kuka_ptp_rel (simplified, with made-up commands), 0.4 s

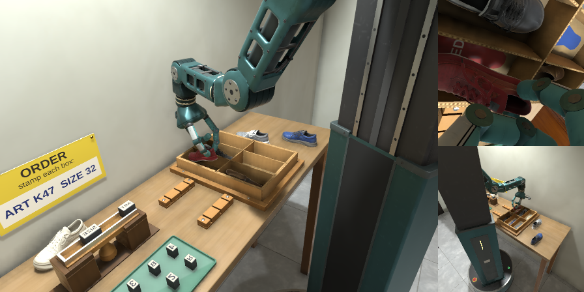R joints 78 26 68 2 -87 166, 145 -377 907, -24 48 -84, -37 76 54, 28, tips 0 30 107, 13 8 152, -19 11 154. Torso joints 813. Base. Camera 410 349 1356, -33 -80 -49, -91 41 -6

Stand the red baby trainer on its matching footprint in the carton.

PTP_REL {A1 0.05, A2 0.67, A3 -7.01, A4 0.04, A5 6.33, A6 -0.26}
GRIP(13.8)
